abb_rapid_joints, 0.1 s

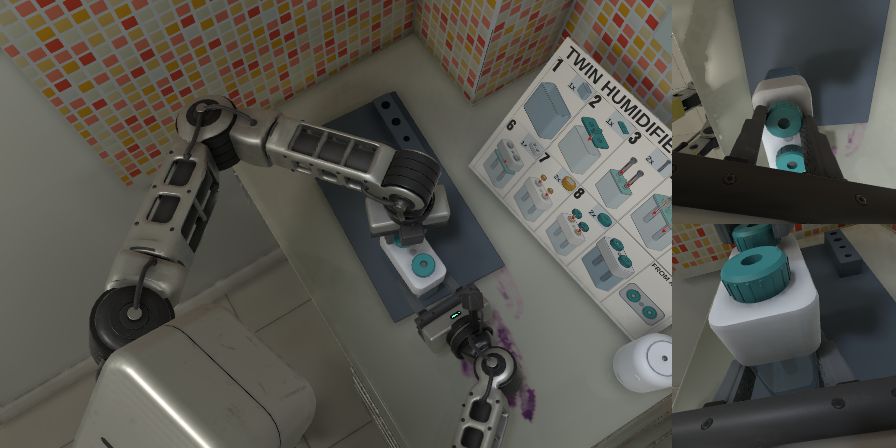R joints 46 -8 -57 50 -80 55 -79, 437 225 61, -17 91 -38, 98 18 0, 51. L joints 67 58 -63 107 -100 100 123, 427 280 150, 0 0 -100, 98 -21 0, 35. Torso joints 470. Base. Camera 258 -7 1108, 8 34 -94, 93 -36 -5
T_ROB_R: MoveAbsJ [46.2,-7.8,-57.3,50.3,-80.3,54.7,-79.5], vmax, fine, tool0;
T_ROB_R: g_MoveTo 51.4;
T_ROB_L: MoveAbsJ [66.5,58.3,-63.2,106.7,-99.9,99.6,122.8], vmax, fine, tool0;
T_ROB_L: g_MoveTo 34.6;
Set_torso [470.4];
Set_base [0.0,0.0,0.0];

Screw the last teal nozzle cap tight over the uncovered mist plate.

T_ROB_R: MoveAbsJ [46.2,-7.8,-57.3,50.2,-80.2,54.8,-79.6], vmax, fine, tool0;
T_ROB_R: g_MoveTo 41.4;
T_ROB_L: MoveAbsJ [67.0,58.4,-64.1,106.7,-99.7,99.1,96.4], vmax, fine, tool0;
T_ROB_L: g_MoveTo 0.0;
